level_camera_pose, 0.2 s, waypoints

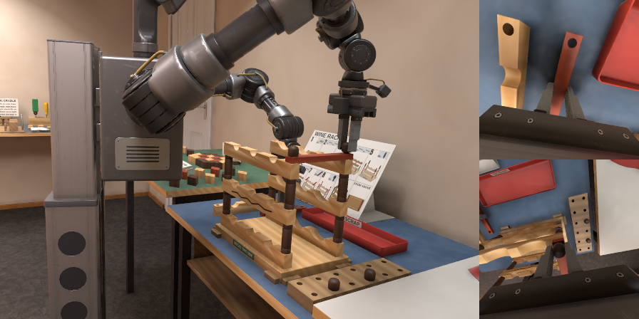R 265 131 929, 0 100 1, 49 0 -87, 23. L 175 420 1313, 0 100 0, 50 0 -87, 23. Base. Camera 439, 1 19 98, 100 -5 0
R566533482500600501549500413023 L544605578500600500550500413023 B500500500

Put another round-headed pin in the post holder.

R566527482500600501549500413000 L544606578500600500549500413001
